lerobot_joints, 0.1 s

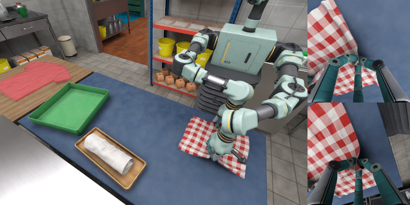R joints 89 7 -94 94 -124 104 114, 459 42 40, 0 0 -100, -51 86 0, 8, tips 0 -14 147, 3 3 148, -16 9 146. L joints 87 3 -89 44 -127 107 8, 641 42 40, 0 0 -100, 100 1 0, 5, tips 0 5 146, 13 -7 146, -9 -8 146. Torso joints 303. Base. Camera 1029 -55 647, -63 -34 -70, -48 88 1
{"right_j1.pos": 89.0, "right_j2.pos": 7.1, "right_j3.pos": -94.0, "right_j4.pos": 93.6, "right_j5.pos": -124.1, "right_j6.pos": 104.0, "right_j7.pos": 113.6, "right_grip.pos": 6, "right_thumb_x.pos": 0.0, "right_thumb_y.pos": -13.6, "right_thumb_z.pos": 146.7, "right_index_x.pos": 3.4, "right_index_y.pos": 2.6, "right_index_z.pos": 148.0, "right_middle_x.pos": -15.7, "right_middle_y.pos": 9.1, "right_middle_z.pos": 146.2, "left_j1.pos": 87.0, "left_j2.pos": 2.7, "left_j3.pos": -88.8, "left_j4.pos": 44.2, "left_j5.pos": -127.3, "left_j6.pos": 107.1, "left_j7.pos": 8.0, "left_grip.pos": 3, "left_thumb_x.pos": 0.0, "left_thumb_y.pos": 4.5, "left_thumb_z.pos": 146.4, "left_index_x.pos": 13.2, "left_index_y.pos": -6.8, "left_index_z.pos": 145.9, "left_middle_x.pos": -9.2, "left_middle_y.pos": -7.8, "left_middle_z.pos": 146.4, "t1.pos": 303.5, "forward.pos": 0.0, "left.pos": 0.0, "turn_left.pos": 0.0}

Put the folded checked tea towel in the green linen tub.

{"right_j1.pos": 93.0, "right_j2.pos": 7.2, "right_j3.pos": -92.3, "right_j4.pos": 94.0, "right_j5.pos": -121.2, "right_j6.pos": 106.9, "right_j7.pos": 112.3, "right_grip.pos": 0, "right_thumb_x.pos": 0.0, "right_thumb_y.pos": 1.4, "right_thumb_z.pos": 139.7, "right_index_x.pos": -13.6, "right_index_y.pos": -7.4, "right_index_z.pos": 134.0, "right_middle_x.pos": 1.3, "right_middle_y.pos": -0.9, "right_middle_z.pos": 137.2, "left_j1.pos": 90.8, "left_j2.pos": 2.8, "left_j3.pos": -89.4, "left_j4.pos": 44.5, "left_j5.pos": -126.0, "left_j6.pos": 110.6, "left_j7.pos": 6.5, "left_grip.pos": 0, "left_thumb_x.pos": 0.0, "left_thumb_y.pos": -8.7, "left_thumb_z.pos": 139.2, "left_index_x.pos": -2.4, "left_index_y.pos": 1.1, "left_index_z.pos": 136.8, "left_middle_x.pos": 6.0, "left_middle_y.pos": 3.2, "left_middle_z.pos": 136.1, "t1.pos": 303.6, "forward.pos": 0.0, "left.pos": 0.0, "turn_left.pos": 0.0}
